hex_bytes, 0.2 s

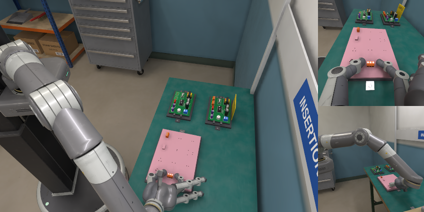R 10 769 354, 29 53 80, 95 -3 -32, 29, tips 0 -27 176, 30 124 157, 0 25 178, -30 125 157. Camera 811, -3 73 69, 100 4 0

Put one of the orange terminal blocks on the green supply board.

800800800800800800DEA8008428018008008008007BF801800800800
